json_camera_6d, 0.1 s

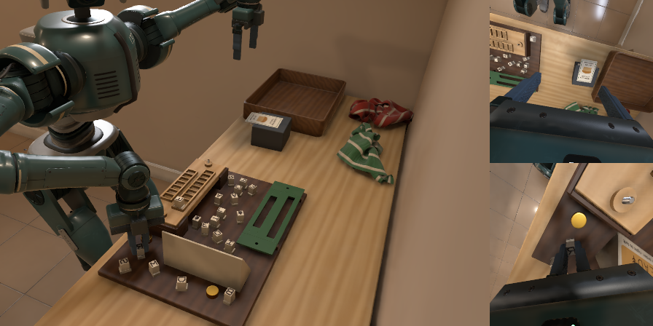R -235 188 909, -6 83 55, 92 -17 36, 15. L 1 -332 1184, -6 83 55, 38 -49 78, 110. Base. Camera 715, 6 -83 -55
{"right": {"position": [-0.235, 0.188, 0.909], "rotation": [-0.393, -0.529, 0.752, 0.918, -0.175, 0.357], "gripper": 0.015}, "left": {"position": [0.001, -0.332, 1.184], "rotation": [-0.922, -0.257, 0.288, 0.382, -0.494, 0.781], "gripper": 0.110}, "base": [0.000, 0.000, 0.000]}

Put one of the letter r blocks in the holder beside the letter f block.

{"right": {"position": [-0.226, 0.161, 0.904], "rotation": [-0.235, -0.549, 0.802, 0.970, -0.088, 0.224], "gripper": 0.000}, "left": {"position": [0.001, -0.332, 1.184], "rotation": [-0.922, -0.257, 0.288, 0.382, -0.494, 0.781], "gripper": 0.110}, "base": [0.000, 0.000, 0.000]}
